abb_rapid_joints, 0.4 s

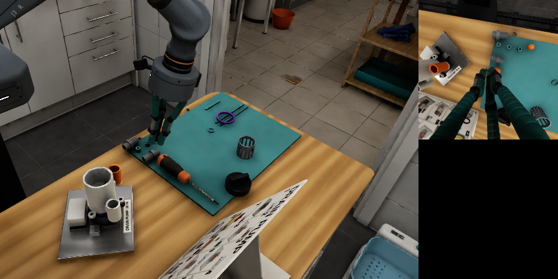R joints -17 -43 45 90 -19 69 -14, 386 344 106, -12 -21 -97, -82 57 -3, 11. Torso joints 777. Base. Camera 878 -80 672, -46 60 -65, 74 67 8
MoveAbsJ [-17.1,-42.6,44.8,90.5,-19.3,68.8,-13.8], vmax, fine, tool0;
g_MoveTo 11.0;
Set_torso [777.3];
Set_base [0.0,0.0,0.0];

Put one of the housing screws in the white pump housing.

MoveAbsJ [-23.6,-19.1,61.4,64.1,-40.9,110.1,-64.3], vmax, fine, tool0;
g_MoveTo 7.3;
Set_base [0.0,0.1,0.0];
